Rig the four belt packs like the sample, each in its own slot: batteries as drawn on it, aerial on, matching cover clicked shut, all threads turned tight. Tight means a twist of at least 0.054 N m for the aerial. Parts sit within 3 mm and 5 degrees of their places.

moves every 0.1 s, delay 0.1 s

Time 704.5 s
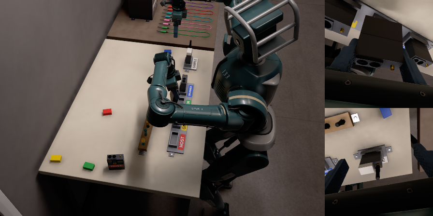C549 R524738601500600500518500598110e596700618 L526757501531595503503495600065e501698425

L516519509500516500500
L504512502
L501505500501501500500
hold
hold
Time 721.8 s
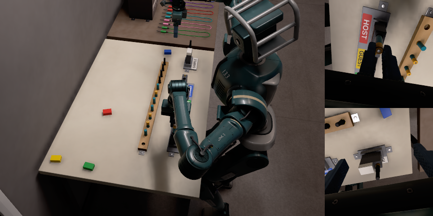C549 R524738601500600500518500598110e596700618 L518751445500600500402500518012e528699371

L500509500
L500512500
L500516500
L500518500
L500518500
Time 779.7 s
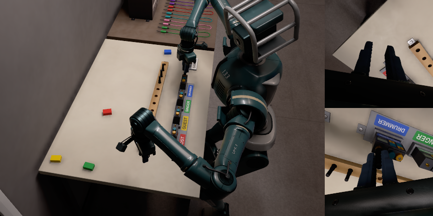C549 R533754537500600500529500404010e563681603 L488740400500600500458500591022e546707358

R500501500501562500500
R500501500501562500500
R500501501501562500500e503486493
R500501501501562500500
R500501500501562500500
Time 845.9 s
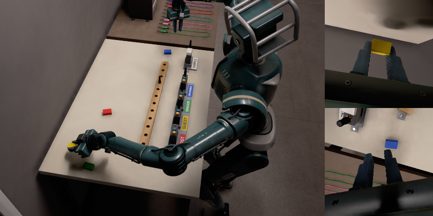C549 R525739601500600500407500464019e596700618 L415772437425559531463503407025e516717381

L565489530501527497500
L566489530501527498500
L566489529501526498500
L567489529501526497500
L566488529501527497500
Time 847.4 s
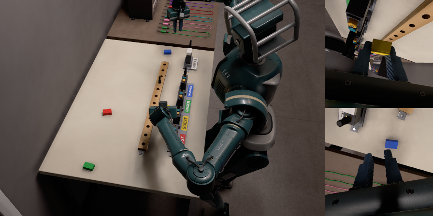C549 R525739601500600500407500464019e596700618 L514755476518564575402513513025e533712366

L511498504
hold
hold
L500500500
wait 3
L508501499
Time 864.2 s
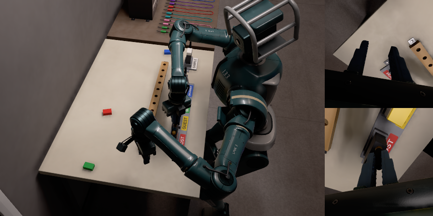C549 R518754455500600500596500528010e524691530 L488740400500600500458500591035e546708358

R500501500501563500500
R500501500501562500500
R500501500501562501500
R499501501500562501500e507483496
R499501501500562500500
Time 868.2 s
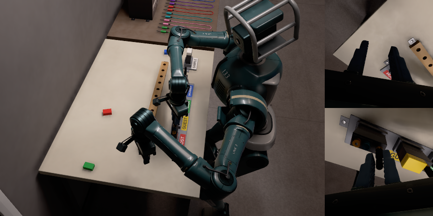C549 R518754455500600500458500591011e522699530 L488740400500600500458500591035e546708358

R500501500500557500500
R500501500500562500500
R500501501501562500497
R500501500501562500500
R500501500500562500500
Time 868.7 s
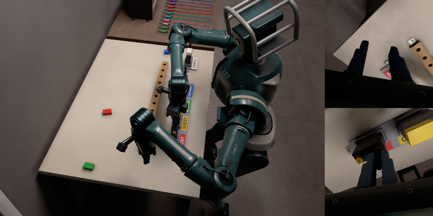C549 R518754455500600500558500581010e523695530 L488740400500600500458500591035e546708358

R500501500500562501500
R499501500501563500500
R499501500501562500500
R499501500500562501500
R500501500500562501500
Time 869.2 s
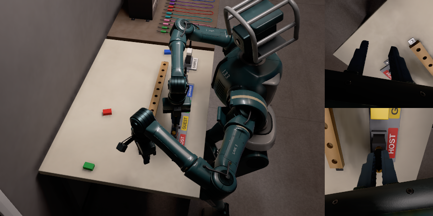C549 R518754455500600500599500484010e525689530 L488740400500600500458500591035e546708358

R500501500501562500500
R499501501501562500500
R499501501501562501500e508483496
R500501501501562501500
R499501501501562501500
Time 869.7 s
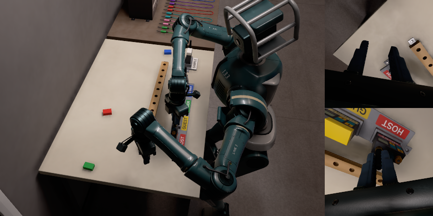C549 R518754455500600500530500405010e528682528 L488740400500600500458500591035e546708358

R499501501501563501500
R499501501501563501500
R499501501501562501500
R499501501501562500500
R499501501501557500500
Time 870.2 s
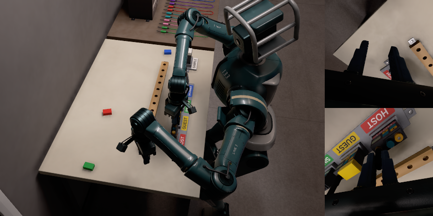C549 R518754455500600500428500431010e533674524 L488740400500600500458500591035e546708358

R500501500501537501500
R500501500500515501500
hold
hold
R499501500500475500510
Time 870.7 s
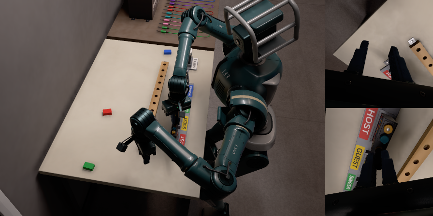C549 R518754455500600500409500459010e536671523 L488740400500600500458500591035e546708358

R500501500500451500500
R500501500500439500500
R500500500500438500500
R500500499500437500500
R500500499500438500500
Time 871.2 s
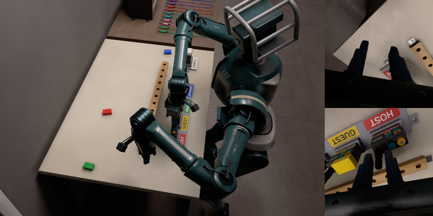C549 R518755455500600500485500401020e530679527 L488740400500600500458500591035e546708358

R500500500500438500500e492513505
R500500500500438499500
R501500500499438499500
R500500500499438499500
R500500500500438500500
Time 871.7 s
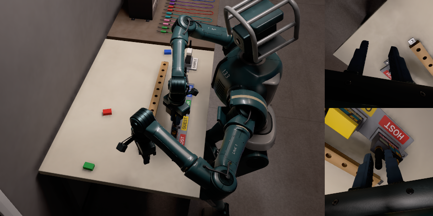C549 R518755455500600500582500442020e526687529 L488740400500600500458500591035e546708358

R500500500500438500500
R501500500500438500500
R500500500500438499500
R500500500500438499500
R500500500499438500500e498507501
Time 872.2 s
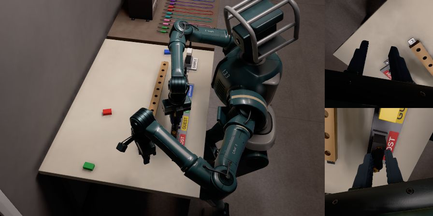C549 R518755455500600500588499547020e523694530 L488740400500600500458500591035e546708358

R500500500499438500500
R500500500500438500500
R500500500500437499500
R500500499500437499500
R500500500500438500500
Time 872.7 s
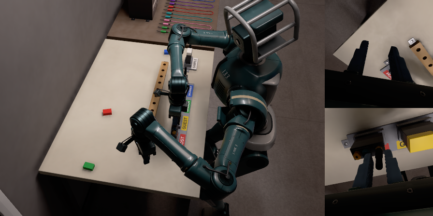C549 R518754455500600500496500600020e522698530 L488740400500600500458500591035e546708358

R501501500500438500500
R500500500500438500500
R500500500500447500488
R500500500500487500500
R500500500500532500500
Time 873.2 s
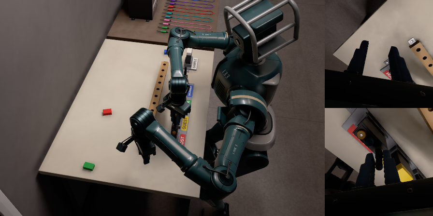C549 R518755455500600500421500561011e522701530 L488740400500600500458500591035e546708358

R500500500500557500500
R500500500500562500500
R500500500500562500497
R499500500501562500500e503487499
R499500500501562500500
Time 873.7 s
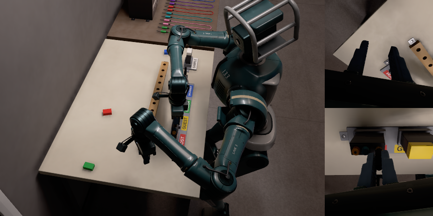C549 R518755455500600500518500598010e523697530 L488740400500600500458500591035e546708358

R500500500501562501500
R500501500500562501500
R500501500500562501500
R500501500500562500500
R500501500501562500500
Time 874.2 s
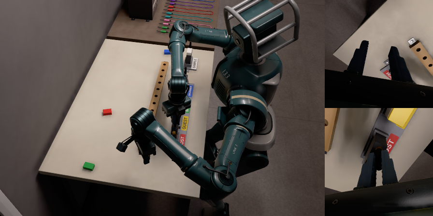C549 R518755455500600500596500528010e524692530 L488740400500600500458500591035e546708358

R500501500501563500500
R500501500501563501500
R500501500500562501500
R500500500500562500500
R499500501500562500500
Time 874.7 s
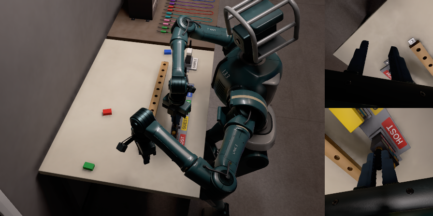C549 R518755455500600499567499426010e526686529 L488740400500600500458500591035e546708358

R499501500501562500500
R499501500501562501500
R499501501501562501500
R499501501501562501500e511481493
R499501501501562500500
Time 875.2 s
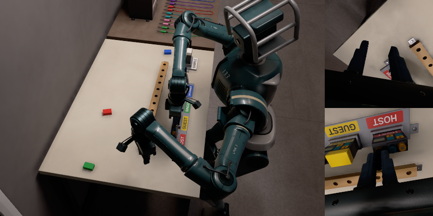C549 R518755455500600500464500407011e530678526 L488740400500600500458500591035e546708358

R500501501501562500500
R500501500500558501500
R500501500500538501500
R500500499500515500500
hold
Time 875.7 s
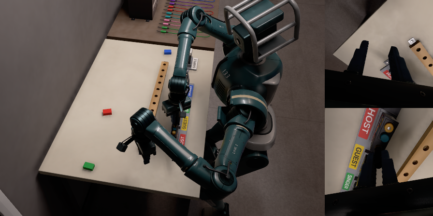C549 R518755456500600500409500458010e535672523 L488740400500600500458500591035e546708358

hold
R500501499500500500509 L496503508499501501507
R500499500 L491507517
R500490500 L483513531499503502500
R499478502 L477517542499504503500
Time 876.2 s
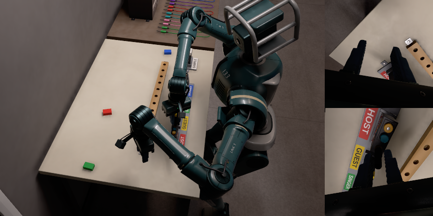C549 R518753455500600500409500458019e535671523 L485742406499600499460500592042e541707361

R500463510 L474519550498504504500
R500454522 L474520552498504504500
R502459539 L474520552499504504500
R502472554 L473520552499504505500e464496534
R503485563 L473520552499505505500
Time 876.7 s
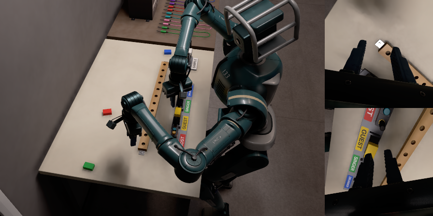C549 R519735470499600500409499458019e540662540 L471753433492600497467501594042e522705376

R503492566 L473519552499505505500
R503498566 L473519552499504504500
R502501566 L472520552499504504500
R502503567 L472520552499505504500
R503504566500500499500 L473520552499505505500
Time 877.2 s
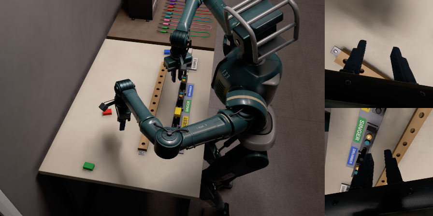C549 R520733505499600500409499458019e549661572 L457763460485599495475501597042e506707399

R503505566 L473520552500504505500
R503505566e532515551 L473520552500504505500
R503504566 L473519550499505505500
R503504565 L475518547499505505500
R502504565 L480514537
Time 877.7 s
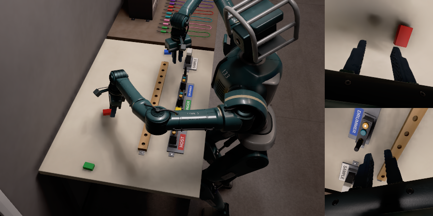C549 R522735539500600499409499458019e566671599 L444774486477597495483500598042e499713427

R502504566 L486509524500502502500
R502504566 L493503511500501502500
R502504566e537531525 L497501503
R501504566e534529519
R501504566
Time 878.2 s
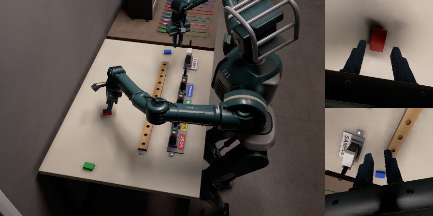C549 R523737569500600499409500458019e582685612 L440776493474597496484500599042e500715436

R501503566
R502503563501500500500
R502503549
R501502534
R499500517
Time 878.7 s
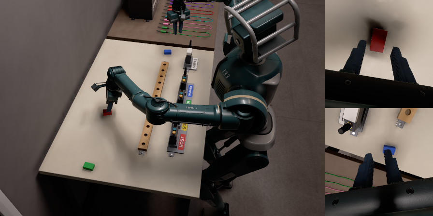C549 R525739600500600499409500458019e596699618 L440776493474596496484500599042e500715435

R499500507
R499500501
hold
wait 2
L497509499
L495517498500499500500
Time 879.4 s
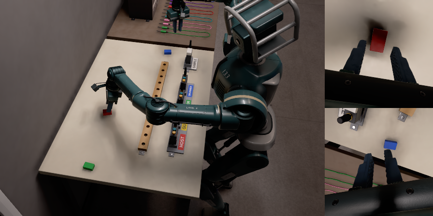C549 R525739601500600500409500458019e596700618 L440777493474596496484500599042e500715436

L494521498
L494518499500500500460
L496511499500500500460
L498505499500500500460
L500501500
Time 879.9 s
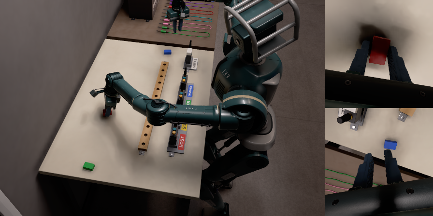C549 R524739601500600500409500458019e596700618 L438784492474597496483500599025e500719438

hold
R500500500
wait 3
L502492499500499500500
L506484496500497500500
L519476487499489500500
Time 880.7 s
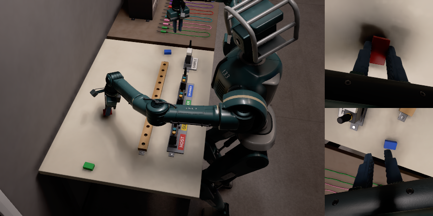C549 R524739601500600500409500458019e596700618 L439781491474597495482500598025e500717436

L533474477498481500500
L544476470497476500500
L549480467496473500500
L551482466496472499500
L551482466496472499500
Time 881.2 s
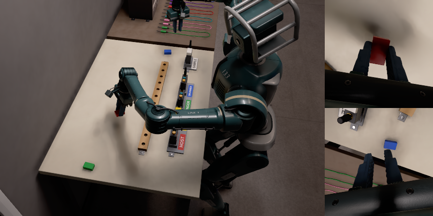C549 R525739601500600500409500458019e596700618 L460770477478596480444504583025e500709418

L552482466496472498500
L552482466496472498500
L552482466497472498500e510480474
L552482467497472498500e513470475
L551482468497472497500e515470476
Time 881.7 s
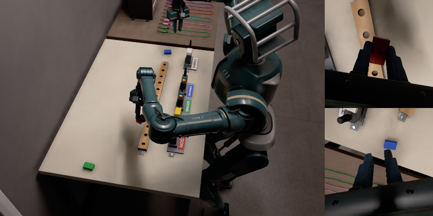C549 R524739601500600500409500458019e596700618 L487760459493594468412509546025e505700404

L548484471497474496500e516474477
L537488477498480497500e514480482
L526491485499487498500e510488488
L513495493499493498500e505494494
hold
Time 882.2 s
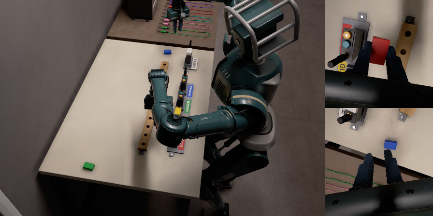C549 R525739601500600500409500458019e596700618 L503754449507593465403514518025e511691395

L500500500
hold
hold
L509501498
L519501496
L528502495
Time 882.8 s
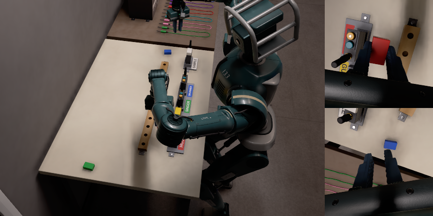C549 R524739601500600500409500458019e596700618 L506755449508593464403514517025e512691394

L530504494
L525508495500500500500
L516511497
L506511500
L500509502
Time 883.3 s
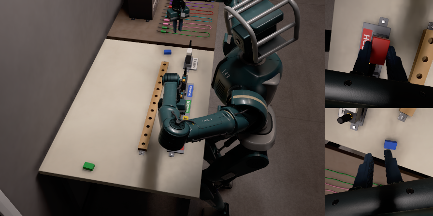C549 R525739601500600500409500458019e596700618 L517758446507593464402514517025e512693392

L498506503
L500504501
L502502497
L504501494500501501500
L504501495502501503500
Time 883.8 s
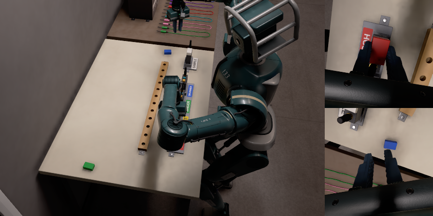C549 R525739601500600500409500458019e596700618 L518761446507593465403514517025e512694392

L503501497504500505500
L501501497504499505500
L501502498504500505500
L500502499505500505500e507498492
L500503500504500505500
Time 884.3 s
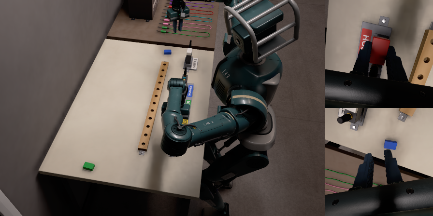C549 R525739601500600500409500458019e596700618 L519761445498596471402504518025e515693387

L499503501
L498503503
L498503502500500500500
hold
hold
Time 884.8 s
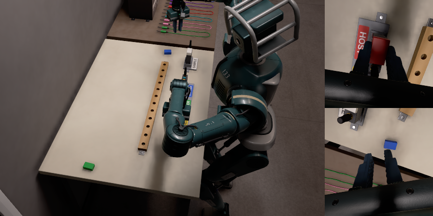C549 R525739601500600500409500458019e596700618 L518761446495596474402500518025e515693387

hold
L499504500
L499507500
L500509500
L500511500
L500513500
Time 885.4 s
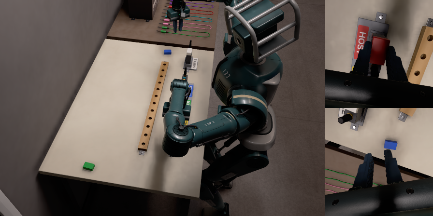C549 R525739601500600500409500458019e596700618 L518762446494596474402499518025e515693387

L499513500
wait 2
L500507500
L500502500500500500510
L500500500
hold
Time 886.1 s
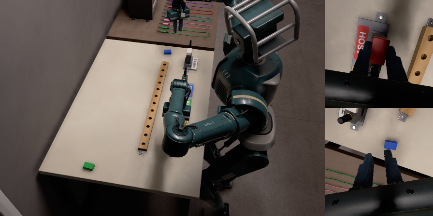C549 R525739601500600500409500458019e596700618 L518762446495596473402500518031e515693388

hold
L500498500
L500490500
L497481498501498500507
L481477493504490500500
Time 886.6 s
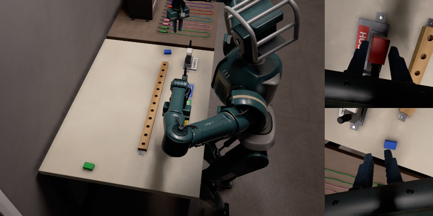C549 R524739601500600500409500458019e596700618 L518759446495596473402499518035e516692386

L463480487507482499500
L449493482509475500500
L444507480510472501500e513513481
L442516480510472502500e509513486
L441518480510472503500
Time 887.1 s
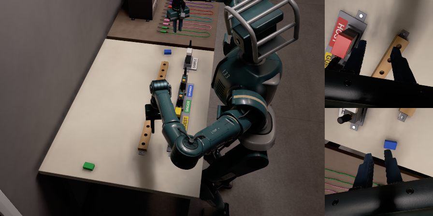C549 R525739601500600500409500458019e596700618 L496755438502599487402500480042e523697376

L441520480510472504500
L440520480509471505500
L439519480508471506500
L439519480508472507500
L439519480508472509500e490507509
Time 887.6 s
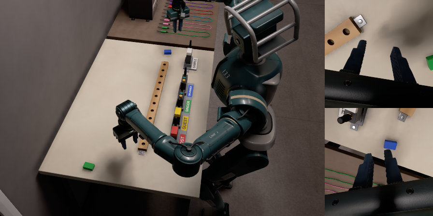C549 R525739601500600500409500458019e596700618 L465765428498600503425500434042e521704376

L439519480507472509500
L439518480505472510500
L442517481504473509500
L455513485503479508500
L469509490502486506500
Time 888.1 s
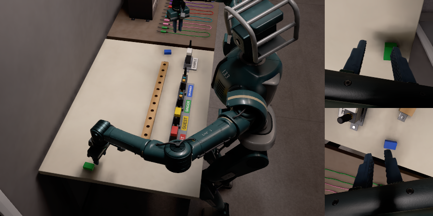C549 R524739601500600500409500458019e596700618 L435774417480598508464500407042e514708384

L484505496501493504500
hold
hold
L500500500
L500502500
